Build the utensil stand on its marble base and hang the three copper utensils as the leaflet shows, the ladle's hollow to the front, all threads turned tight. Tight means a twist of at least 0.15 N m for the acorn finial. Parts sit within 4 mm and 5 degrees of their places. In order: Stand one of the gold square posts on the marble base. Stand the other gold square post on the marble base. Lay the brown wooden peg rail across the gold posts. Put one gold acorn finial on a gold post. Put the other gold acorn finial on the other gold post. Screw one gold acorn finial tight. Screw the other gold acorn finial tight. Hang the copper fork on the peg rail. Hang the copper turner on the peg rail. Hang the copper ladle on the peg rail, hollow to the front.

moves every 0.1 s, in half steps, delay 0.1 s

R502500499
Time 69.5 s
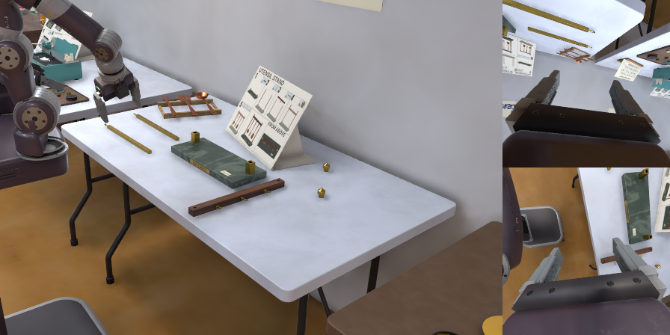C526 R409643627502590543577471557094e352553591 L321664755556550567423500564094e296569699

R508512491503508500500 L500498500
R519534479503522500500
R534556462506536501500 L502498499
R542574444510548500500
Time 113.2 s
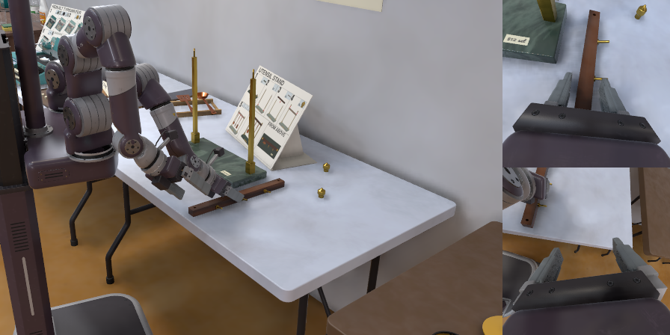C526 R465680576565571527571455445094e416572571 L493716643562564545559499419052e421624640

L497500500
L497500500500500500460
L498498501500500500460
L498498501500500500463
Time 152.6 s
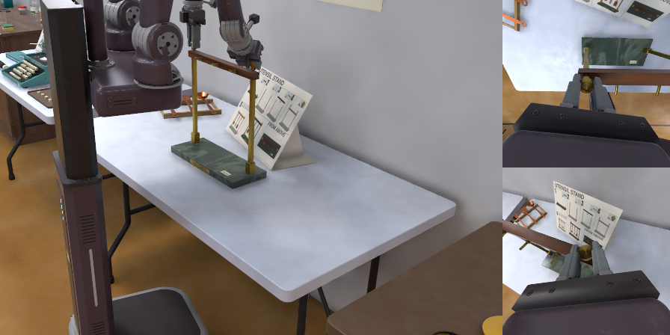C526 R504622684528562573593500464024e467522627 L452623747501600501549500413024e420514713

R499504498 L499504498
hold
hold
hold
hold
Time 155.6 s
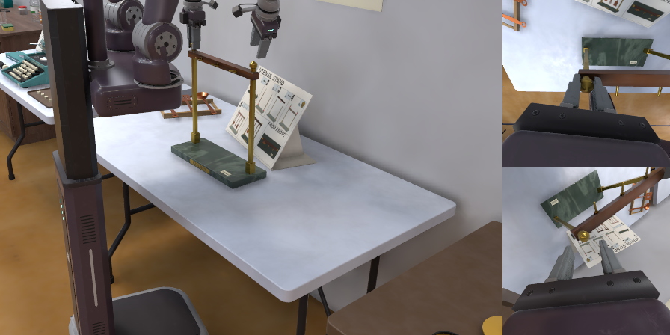C526 R506608677485589542451456576048e468516624 L452624747501600501549501413024e420514713

R501498494498426473500
R501500494501424473500
R499500496502424475500
R499502498502424475500
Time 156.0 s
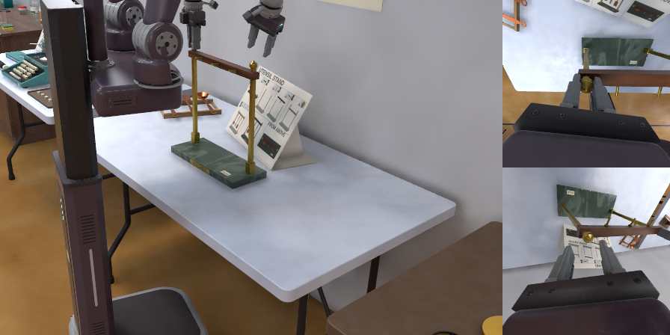C526 R507608676482593533412470536048e469517626 L452624747501600501549501413024e420514713

R500504500502424475500
R498506501501424476500
R497506503501422476500
R497506503504422476500
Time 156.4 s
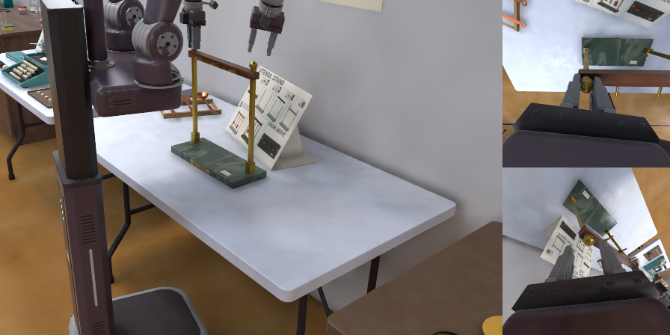C526 R507610676483596524403487482048e470518629 L452624747501600501549501413024e420514713

R497508503504422476500
R495510504502424477500
R494512505501422479500
R494514505501422479500
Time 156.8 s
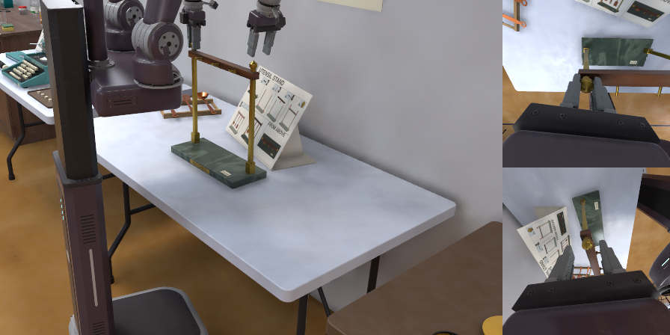C526 R506612678487598517427502431048e469519631 L452624747501600501549501413024e420514713

R492516506501422479500
R494512505500440484500
R497504503501470492500
hold
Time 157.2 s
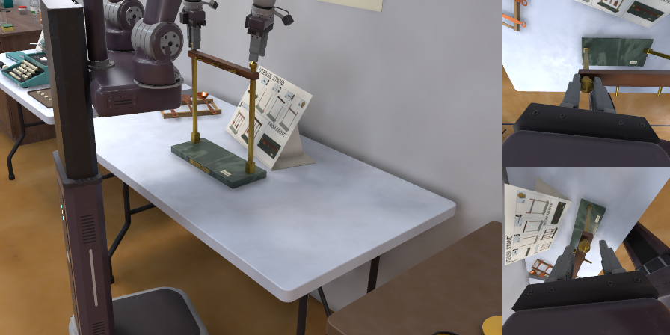C526 R506615679493599512468509406048e468519633 L452624747501600501549500413024e420514713

R497498497
hold
R497502500499484496500
R495506504497454490500
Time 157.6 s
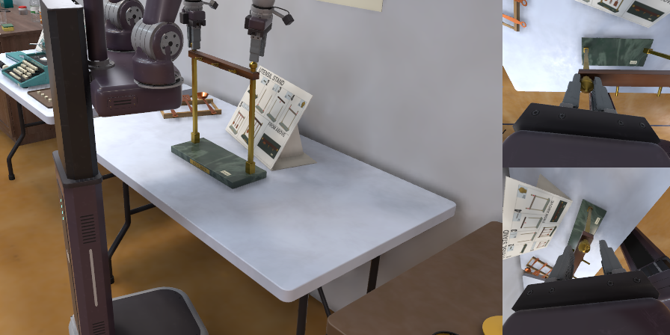C526 R505615679493599512471510405048e468519633 L452624747501600501549501413024e420514713

R492510506496432485500
R491510508496426485500
R491508508494430489500
R492504506492440494500
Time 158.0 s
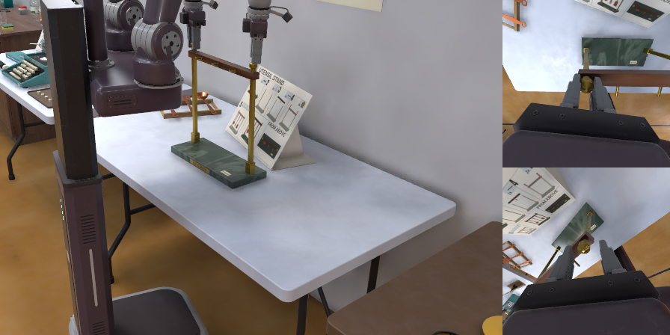C526 R504617681499600507518507402048e466520636 L452624747501600501549500413024e420514713

R494502505492452496500
R497500503495464497500
R498500501496476498500
R497500500499488498500
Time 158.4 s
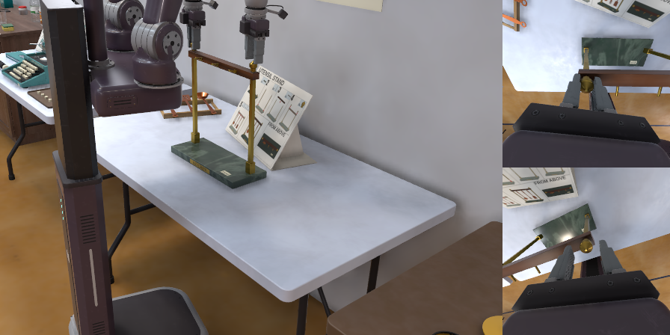C526 R503618682500600502548501412048e466521638 L452624747501600501549500413024e420514713

R497498500500496500500
R497498497
hold
hold
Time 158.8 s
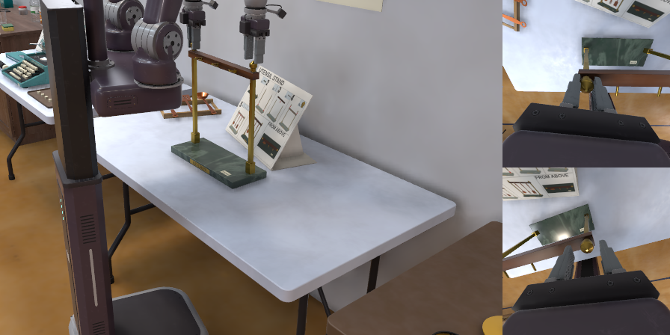C526 R503618682500600501553500415048e466521639 L452624747501600501549500413024e420514713

hold
R497510497
R495520494
R495524494
R497520497
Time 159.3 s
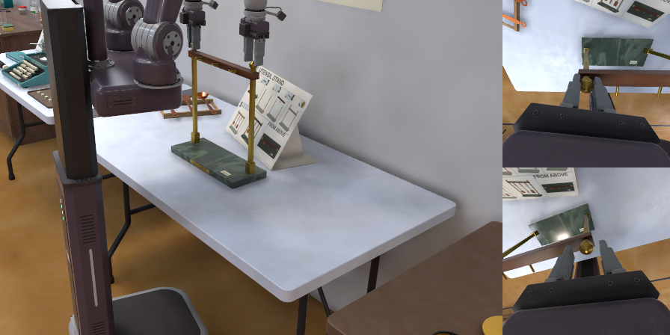C526 R503621682500600501552500415048e467522639 L452624747501600501549500413024e420514713

R499516498
R499510498
hold
hold
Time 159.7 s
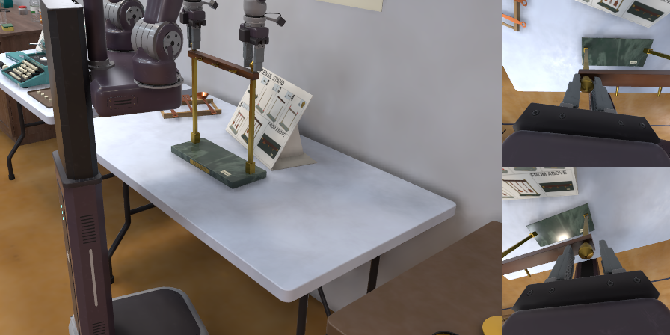C526 R503624682500600501552500415048e468523640 L452624747501600501549500413024e420514713

R499498498500498500460
R499498498500498500460
R499498498500500500460
R499498498500502500490
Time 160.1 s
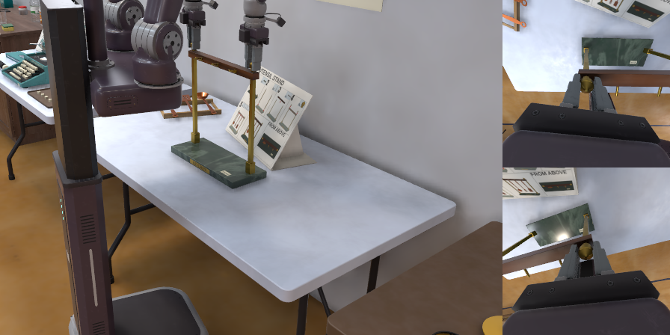C526 R503624682500600500553500415024e468523641 L452624747501600501549500413024e420514713

R499498498500500500490
R499498498500500500490
hold
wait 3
R497498497500548500500 L497500497498546501500
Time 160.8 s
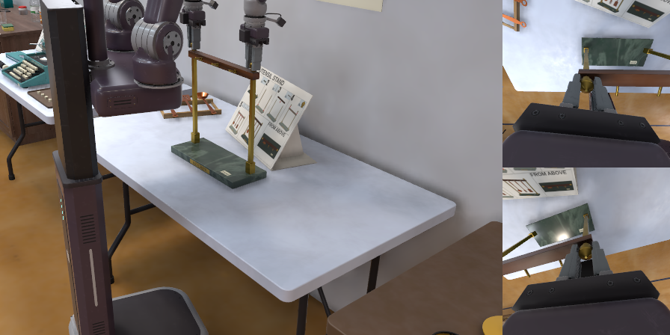C526 R503624682500600500553500415024e468523641 L452624747501600501549500413024e420514713

R497498497500596500500 L497500497498594501500
R497498497500616500500 L497500497500616500500
R499498498499616498500 L497500497500620500500
R497498497499616498500 L496500498500618500500
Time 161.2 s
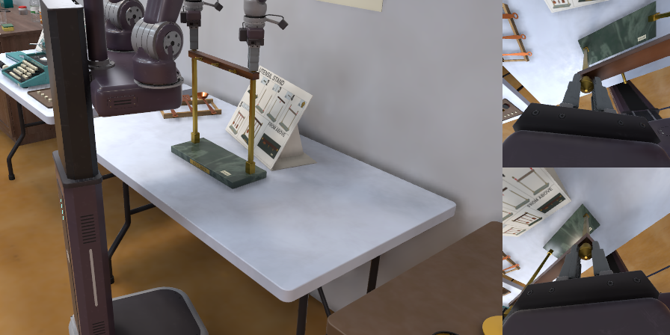C526 R503624682500600501490501401024e468523640 L452624747500600501486501401024e420514713

R497498497500618500500 L497500497500616500500
R497498497498618501500 L497500497500618500500
R499498498498616501500 L497500497500618500500
R497498497498618501500 L499500498500618500500
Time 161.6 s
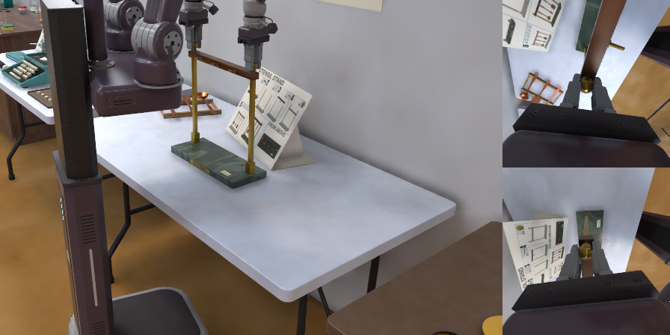C526 R503624682501600501425501434024e468523640 L452624747500600501422501437024e420514713

R497498497498618501500e503496503 L499500498500618500500
R497498497500618500500 L499500498500618500500
R499498498500618500500 L497500497500618500500
R497498497500616500500 L497500497498616501500
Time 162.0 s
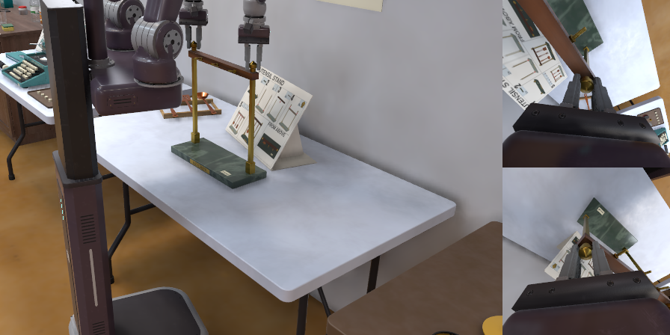C526 R503624682501600500403501524024e468523641 L452624747501600501404500528024e420514713

R497498497500618500500 L497500497500618500500
R499498498500618500500 L499500498500618500500
R499498498500618500500 L499500498500618500500
R499498498500618500500 L499500498500616500500
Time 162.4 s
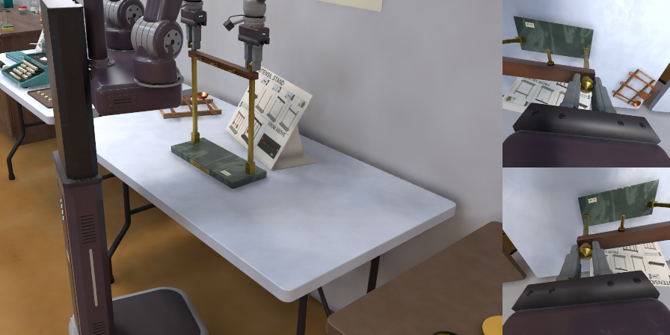C526 R503624682501600500446500584024e468523641 L452624747501600501450500586024e420514713

R497498497500618500500 L497500497500618500500
R497498497500618500500 L497500497500618500500
R497498497500616500500 L497500497500616500500
R497498497500618500500 L497500497500618500500
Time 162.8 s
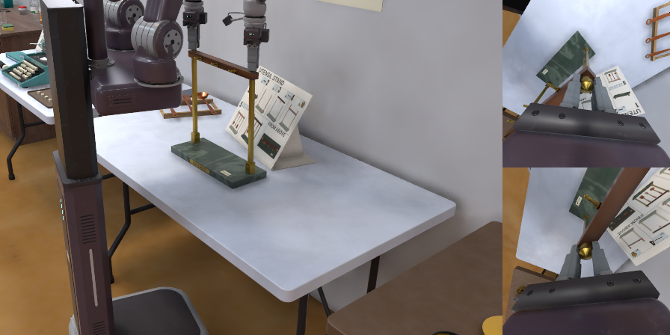C526 R503624682501600501538499592024e468523641 L452624747500600501542499591024e420514713

R497498497498618501500 L497500497500620500500
R497498497498618501500 L497500497500618500500
R497498497500616500500 L497500497498616501500
R497498497500604500500 L497500497498602501500
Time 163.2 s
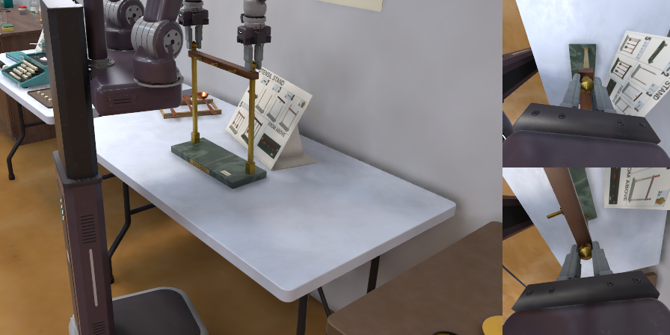C526 R503624682501600501595499532024e468523641 L452624747501600501596499528024e420514713

R499498498500584500500 L497500497500584500500
R499498498498548501500 L499500498500548500500
L499500498
R497498497500502500500 L499500498500502500500
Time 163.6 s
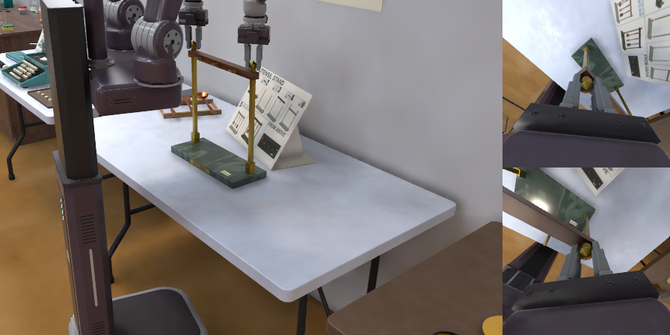C526 R503624682500600500598500482024e468523641 L452624747501600501598500478024e420514713

hold
hold
L499498498500500500500
hold
hold
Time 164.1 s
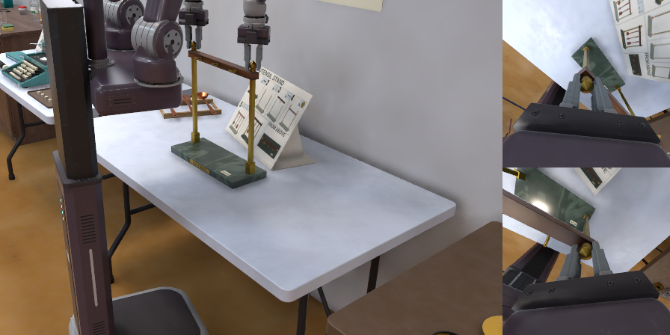C526 R503624682501600500598500482024e468523641 L452624747501600501597500478024e420514714

L497498497
R499498498500500500513 L497498497500500500513
hold
hold
